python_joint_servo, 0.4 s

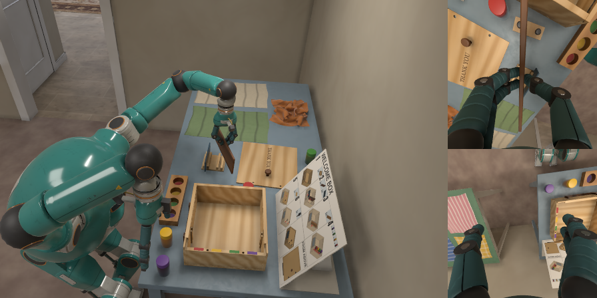R joints 24 145 33 72 140 -116 -68, 407 -336 387, 0 0 -100, 0 100 0, 126, tips 0 -75 146, 12 74 147, -12 74 147. L joints 136 85 -77 100 -67 106 -108, 490 285 204, 0 0 -100, -91 -42 0, 0, tips 0 9 144, 12 -9 146, -12 -9 146. Torso joints 328. Base. Camera 617 -838 1090, -9 77 -63, 99 14 4
right.servo_j([0.413, 2.538, 0.579, 1.259, 2.447, -2.024, -1.190])
right.gripper.move(0.126)
right.move_thumb(0.000, -0.075, 0.146)
right.move_index(0.012, 0.074, 0.147)
right.move_middle(-0.012, 0.074, 0.147)
left.servo_j([2.371, 1.491, -1.341, 1.742, -1.176, 1.847, -1.877])
left.gripper.move(0.000)
left.move_thumb(0.000, 0.009, 0.144)
left.move_index(0.012, -0.009, 0.146)
left.move_middle(-0.012, -0.009, 0.146)
torso.move(0.328)
base.move(0.000, 0.000, 0.000)

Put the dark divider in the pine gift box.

left.servo_j([2.396, 1.322, -1.343, 1.694, -1.167, 1.826, -1.509])
left.move_thumb(0.000, -0.021, 0.124)
left.move_index(0.012, 0.015, 0.133)
left.move_middle(-0.012, 0.015, 0.133)
